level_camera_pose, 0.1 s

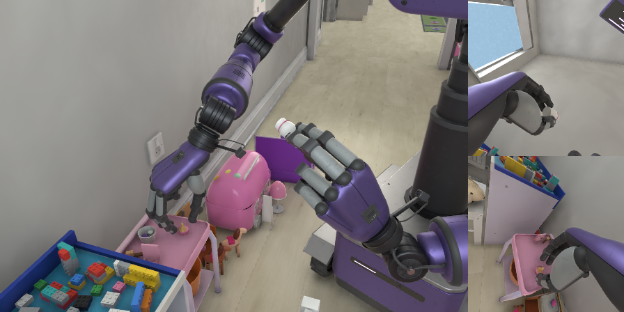R -184 739 875, 0 100 0, -89 0 -46, 42, tips 26 49 217, 42 116 219, 11 117 219, -17 71 114, -37 69 103. L 132 393 717, -64 -33 69, 27 75 60, 25, tips 26 -54 217, 42 -103 219, 11 -105 219, -18 -75 98, -39 -73 89. Camera 1078, -2 51 86, 100 4 0
R454685469500600500411500454042t500500500i500500500m500500500r500500500l500500500 L533598429436467569527575560025t500500500i500500500m500500500r500500500l500500500

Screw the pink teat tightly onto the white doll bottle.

R454688469500600501411500454041t500499500i500501500m500501500r500500502l500500501 L533598429436467569527575560010t502480495i498510497m500510496r499499500l501500500
